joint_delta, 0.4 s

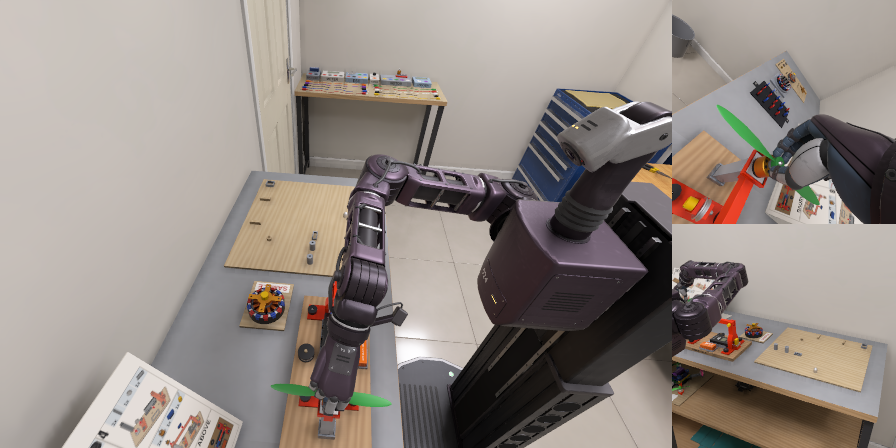R joints 102 -2 -94 87 88 -50 5, 441 230 1069, 20 -2 -98, 8 100 0, 9, tips 13 27 105, 20 49 105, 6 49 106, -8 36 49, -18 35 44. Torso joints 683. Base. Camera 444 426 1614, 2 -75 -66, -100 -7 4

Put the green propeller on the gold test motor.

R492500494503490506505491t500510497i500499500m499494497r500500499l500500500
